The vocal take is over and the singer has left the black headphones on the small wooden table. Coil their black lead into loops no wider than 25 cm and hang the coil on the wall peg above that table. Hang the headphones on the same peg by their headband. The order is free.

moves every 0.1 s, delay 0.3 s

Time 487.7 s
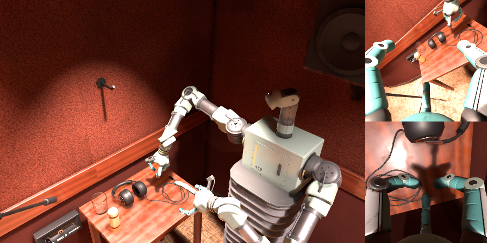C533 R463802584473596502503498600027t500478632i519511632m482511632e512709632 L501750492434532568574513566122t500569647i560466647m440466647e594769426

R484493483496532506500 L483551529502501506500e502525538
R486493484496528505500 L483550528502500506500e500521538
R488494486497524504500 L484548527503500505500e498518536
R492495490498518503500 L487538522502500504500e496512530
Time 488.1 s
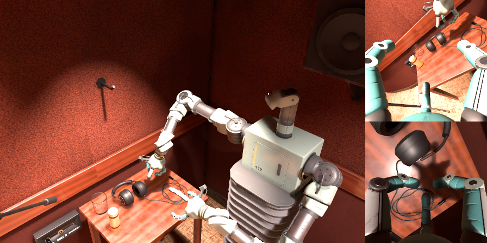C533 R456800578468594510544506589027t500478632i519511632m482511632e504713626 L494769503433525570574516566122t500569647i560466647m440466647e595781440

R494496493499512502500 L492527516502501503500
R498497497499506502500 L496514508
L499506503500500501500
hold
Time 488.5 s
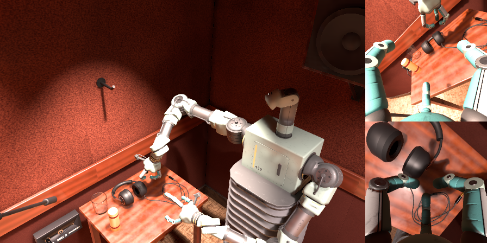C533 R452799573467593516568512573027t500478632i519511632m482511632e499715621 L488786512432518571573518566122t500569647i560466647m440466647e595786451

L502498500
hold
Rt500489505i493496502m507496502
Rt500471510
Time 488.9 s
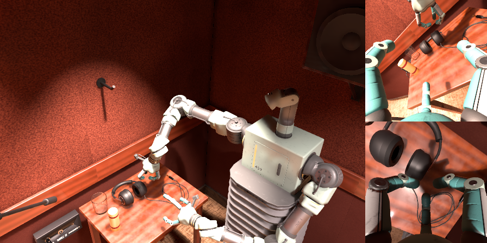C533 R451799573466593516570513570027t500478632i519511632m482511632e499715621 L487789514432517571573519565122t500569647i560466647m440466647e595786452

Rt500471509i493496502m507496502
Rt500475506i496498503m503498503
Rt500480504i499499504m501500504
Rt500483503i501501504m499501504
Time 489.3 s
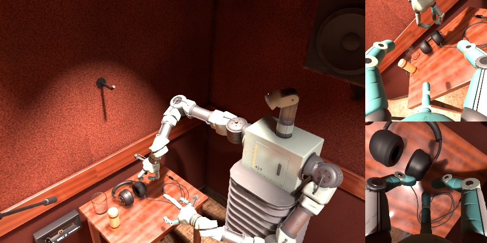C533 R451799573466593516570513570032t500460640i514508634m487508634e499715621 L487789514432517571573519565122t500569647i560466647m440466647e595786452

Ri503502505m497502505
Rt500495501i503502505m496502505
Rt500495500i504502504m496502504
Rt500494500i504502504m496502504
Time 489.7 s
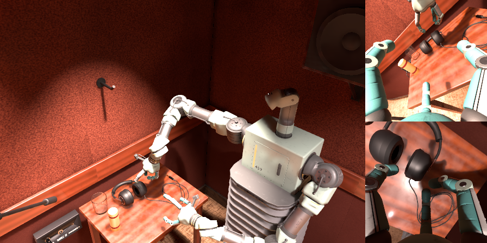C533 R451799573466593516570513570048t500433646i513507639m488507639e499715621 L487789514432517571573519565122t500569647i560466647m440466647e595786452

Rt500495500i504502504m496502504
Rt500496500
Rt500497500
hold
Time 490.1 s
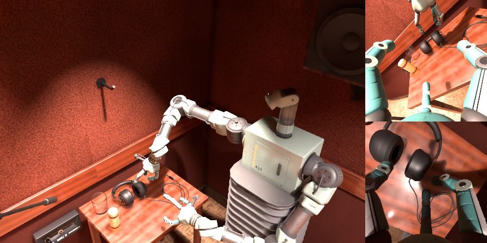C533 R451799573466593516570513570060t500426647i518510645m482510645e499715621 L487789514432517571573519565122t500569647i560466647m440466647e595786452

R501500500
R502510502502501498500
R502521505504501496500
R500527507504501496500
R497528507
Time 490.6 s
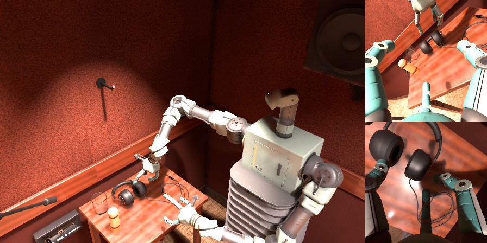C533 R451799573466593516570513570066t500422647i520511647m480511647e499715621 L487789514432517571573519565122t500569647i560466647m440466647e595786452

R495527507501501499500
R494526506
R494524506
R494520504
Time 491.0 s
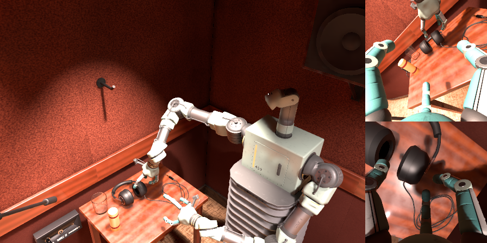C533 R450808575471593521571507570066t500422647i520511647m480511647e496717617 L487789513432517571573519565122t500569647i560466647m440466647e595786452

R497513504
hold
hold
Rt500497500
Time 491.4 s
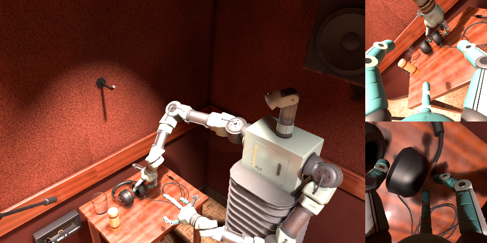C533 R448818577471593521572506569066t500422647i520511647m480511647e493721613 L487789514432517571573519565122t500569647i560466647m440466647e595786452

Rt500493499
Rt500504500
Rt500526505
Rt500529506
Rt500531503
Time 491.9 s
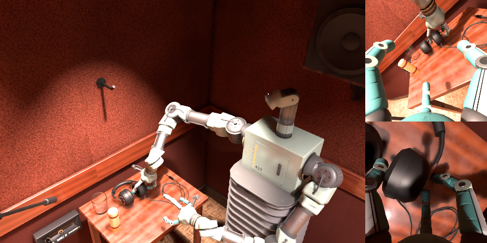C533 R447819578471593521572506569070t500417646i520511647m480511647e493721613 L487789514432517571573519565122t500569647i560466647m440466647e595786452

Rt500531499
Rt500531497i498497499
Rt500529495i497496498m501496499
Rt500525494i496492496m502489497
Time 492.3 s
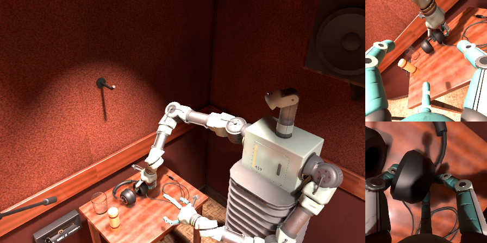C533 R447819578471593521572507569051t500448651i521513648m480512647e493721613 L487789513432517571573519565122t500569647i560466647m440466647e595786452

Rt500520494i496487495m503482495
Rt500516494i495482494m506480494
Rt500515495i493480494m509479493
R501499499
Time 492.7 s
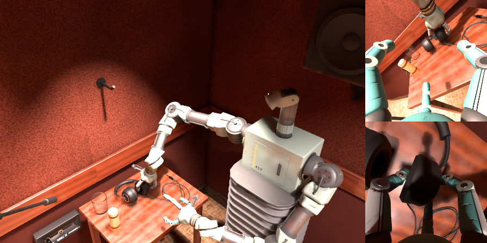C533 R447819578471593521572507569049t500458651i521517647m479519647e493721613 L487789514432517571573519565122t500569647i560466647m440466647e595786452

hold
hold
R502487499
R504476498
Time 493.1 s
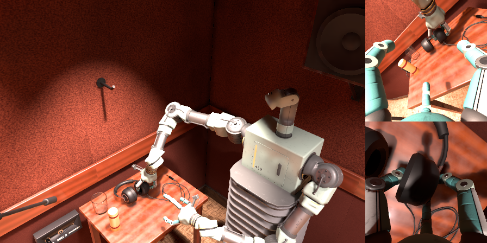C533 R447819578472593522572506569048t500451649i521511646m480513646e493721613 L487789514432517571573519565122t500569647i560466647m440466647e595786452

R506465498500498501500
R508462497500496501500
R508465496501491503500
R509472494502485504500
